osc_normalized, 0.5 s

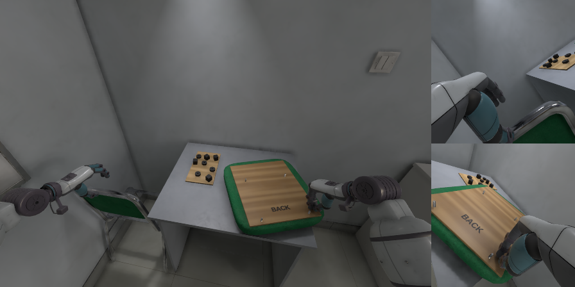R 648 -398 833, 0 0 -100, 94 35 0, 0, tips 19 51 151, 31 64 154, 5 63 154. L 744 510 858, 47 -11 -88, -85 24 -48, 63, tips 21 -16 153, 29 -99 154, 6 -100 155. Base. Head 0 35. Camera 202 0 1463, 81 0 -58, 0 -100 0

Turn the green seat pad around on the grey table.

[0.000, 0.000, 0.000, 0.000, 0.000, 0.000, 1.00, 0.037, 0.222, -0.109, -0.011, -0.148, -0.079, 0.006, -0.078, -0.039, 0.010, 0.151, -0.148, -0.045, -0.027, 0.082, -0.06, 0.000, 0.000, 0.000, 0.000, 0.000, 0.000, 0.000, 0.000, 0.000, 0.000, 0.000, 0.000, 0.000, 0.000]
